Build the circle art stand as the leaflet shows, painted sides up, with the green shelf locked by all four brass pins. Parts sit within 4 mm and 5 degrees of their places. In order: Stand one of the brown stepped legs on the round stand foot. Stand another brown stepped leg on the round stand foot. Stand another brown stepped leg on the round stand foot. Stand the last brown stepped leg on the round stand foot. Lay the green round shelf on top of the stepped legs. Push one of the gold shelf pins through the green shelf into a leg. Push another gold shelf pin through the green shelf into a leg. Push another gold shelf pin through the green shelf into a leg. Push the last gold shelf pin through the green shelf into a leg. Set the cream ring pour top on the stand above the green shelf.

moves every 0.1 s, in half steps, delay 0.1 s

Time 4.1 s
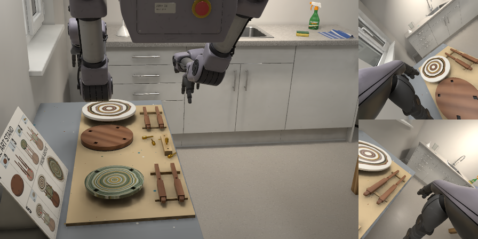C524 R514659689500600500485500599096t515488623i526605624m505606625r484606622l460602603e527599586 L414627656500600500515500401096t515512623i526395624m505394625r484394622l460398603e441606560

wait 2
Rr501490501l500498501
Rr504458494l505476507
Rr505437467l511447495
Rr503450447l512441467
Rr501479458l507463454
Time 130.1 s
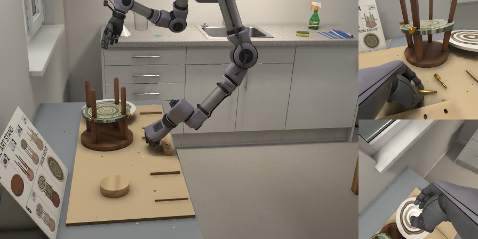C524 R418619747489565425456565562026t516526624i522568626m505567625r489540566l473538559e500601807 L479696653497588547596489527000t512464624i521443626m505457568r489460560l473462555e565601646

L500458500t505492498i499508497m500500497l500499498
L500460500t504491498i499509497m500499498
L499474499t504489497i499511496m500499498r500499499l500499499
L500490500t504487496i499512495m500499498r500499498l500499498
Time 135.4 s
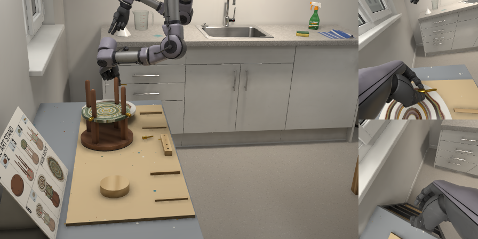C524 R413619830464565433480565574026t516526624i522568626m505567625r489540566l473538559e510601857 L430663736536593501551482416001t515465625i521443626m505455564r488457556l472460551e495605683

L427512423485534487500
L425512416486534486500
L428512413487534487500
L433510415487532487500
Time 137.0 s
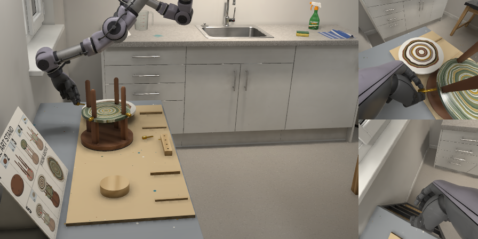C524 R413619830464565433480565574026t516526624i522568626m505567625r489540566l473538559e510601857 L395667681540577451481455413001t516465625i521442626m505455563r488457556l472460551e439589681

Lm500500502
hold
L501500501
hold
hold
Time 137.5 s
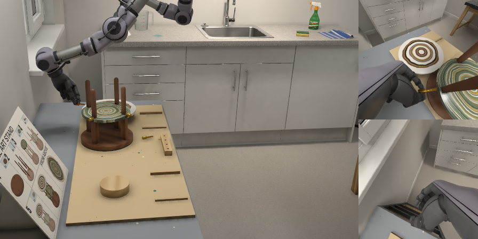C524 R413619830464565433480565574026t516526624i522568626m505567625r489540566l473538559e510601857 L395667681540577451481455413001t516465625i521442626m505455566r488458558l472461553e439589681

hold
L503500497501504501500
L506498497503508506500
L507498496503508506500
L507498496503508506500
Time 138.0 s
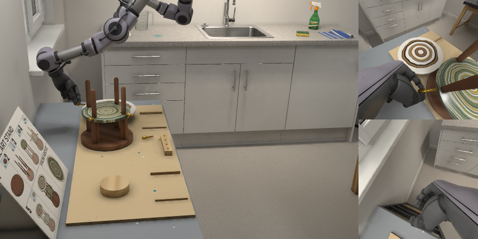C524 R413619830464565433480565574026t516526624i522568626m505567625r489540566l473538559e510601857 L395667681537578451479455413001t516465625i521442626m505455566r488458558l472461553e441590680

L509498494501506504500
L511500494501504501500
L510500496
L508500497
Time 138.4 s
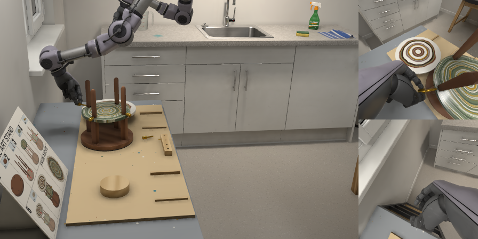C524 R413619830464565433480565574026t516526624i522568626m505567625r489540566l473538559e510601857 L397666679533580450477456413001t516465625i521442626m505455566r488458558l472461553e445592678

L508500497
L507500496
L507500496
L507500496
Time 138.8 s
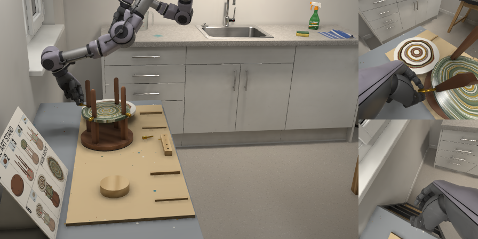C524 R413619830464565433480565574026t516526624i522568626m505567625r489540566l473538559e510601857 L399666679533580450477456413001t516465625i521442626m505455566r488458558l472461553e447592677

hold
hold
hold
L504500499
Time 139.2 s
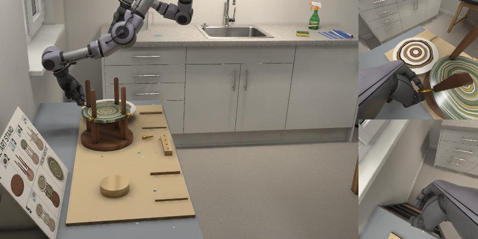C524 R413619830464565433480565574026t516526624i522568626m505567625r489540566l473538559e510601857 L400666678533580450477456413001t516465625i521442626m505455566r488458558l472461553e448592676

L510500496
L514502494
L513502496
L513500496
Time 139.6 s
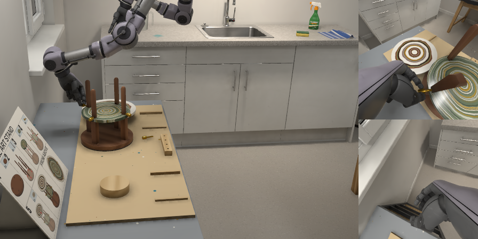C524 R413619830464565433480565574026t516526624i522568626m505567625r489540566l473538559e510601857 L401667677533580450477456413002t516465625i521443626m505455566r488458558l472461553e450593675

L511500494
L507502496
Lt501491498i499507498r500500501
hold
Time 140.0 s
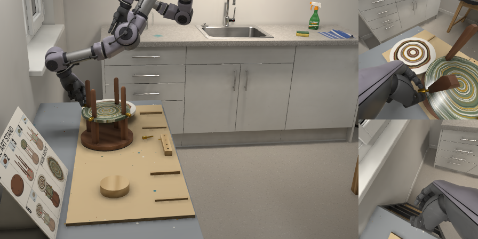C524 R413619830464565433480565574026t516526624i522568626m505567625r489540566l473538559e510601857 L403667677533580450477456413002t516466625i521443626m505455566r488458558l472461553e452593674

L503500500t501490497i499508497
Lt502489497i499509497
Lt502488496i499511496m500500499r500499499l500500499
Lt502493498i500506498
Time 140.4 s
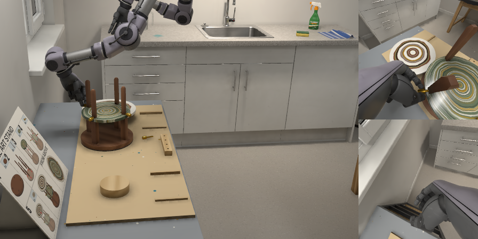C524 R413619830464565433480565574026t516526624i522568626m505567625r489540566l473538559e510601857 L403667677533580450477456413001t515465625i521443626m505455565r488458558l472461553e452593674

Lt501498499i500502499r500500499
Lt500501500i500499500m500500501r500501501l500500501
Lm500500501
Lt500501500i500499500
Li500499500
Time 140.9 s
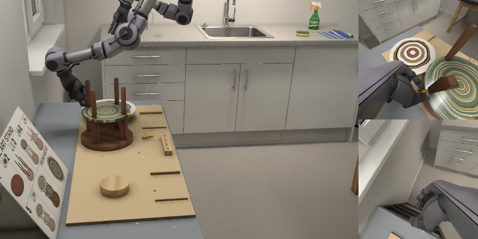C524 R413619830464565433480565574026t516526624i522568626m505567625r489540566l473538559e510601857 L403667677533580450477456413003t514467625i521441626m505455566r488458558l472461553e452593674

Lt500503500i500497500
Lt501506500i501494500m500501502r500501502l500501502
Lt501505500m500501505r500501504l500501504
Lt500502500m500500506r500501505l500501504
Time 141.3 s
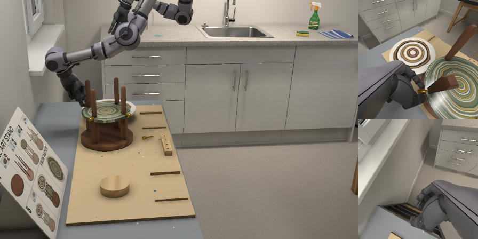C524 R413619830464565433480565574026t516526624i522568626m505567625r489540566l473538559e510601857 L403667677533580450477456413010t515471625i522437626m505456567r488459560l473461554e452593674

Li500499500m500500505r500501505l500501504
Lm500500503
L496500501t500499499m500500502r500500502
L474500511
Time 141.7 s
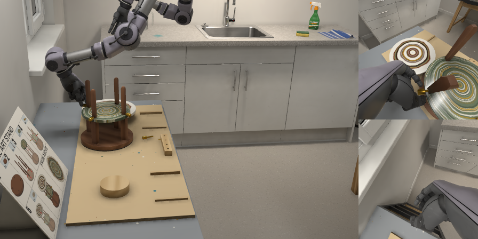C524 R413619830464565433480565574026t516526624i522568626m505567625r489540566l473538559e510601857 L403667677533580450477456413012t515472625i522435626m505456573r489460565l473463559e452593674

L452498525501500501500m500500501
L453496541507496504500
L477496551514490509500
L527496552521484513500
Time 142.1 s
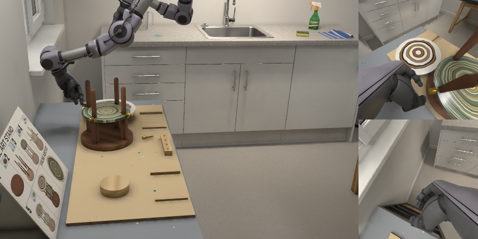C524 R412619830464565433480565574026t516526624i522568626m505567625r489540566l473538559e510601857 L396666682533582452478457412011t515471624i522435626m505456574r489460566l473463559e445592679

L566492550524482516500
L592488544525482517500
L597484542525484517500
L602482540523484517500
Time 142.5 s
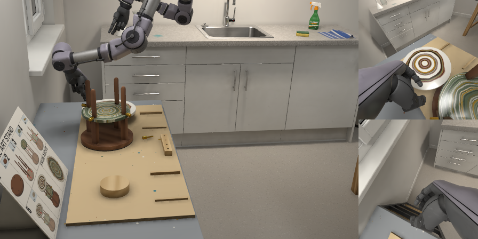C524 R413619830465565433480565574026t516526624i522568626m505567625r489540566l473538559e510601857 L409665694527592472494472404011t515471624i522435626m505456574r489460566l473463559e469597669

L606480539523482517500
L604480537518484516500
L603482536517484514500
L606488533514484514500
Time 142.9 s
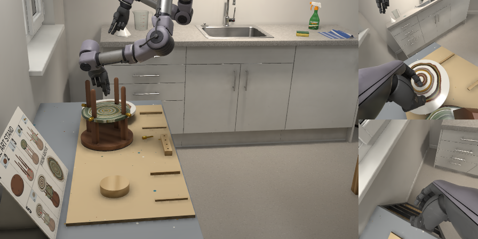C524 R413619830465565433480565573026t516526624i522568626m505567625r489540566l473538559e510601858 L427661701519597485507484402011t515471624i522435626m505456574r489460566l473463559e488593659

L610496526513482513500
L609512510511478511500
L602526492510474507500
L592538468507472504500
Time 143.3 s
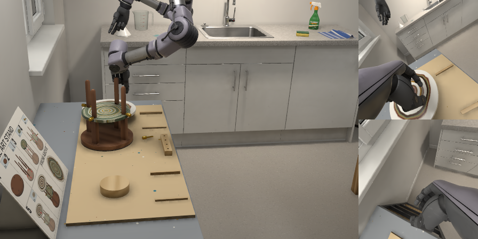C524 R413619830465565433480565573026t516526624i522568626m505567625r489540566l473538559e510601857 L451661707510599497523495403011t515471624i522435626m505456574r489460566l473463559e513579648

L582546450506470503500
L572552434504468501500
L561556425503468500500
L551556421500468500500
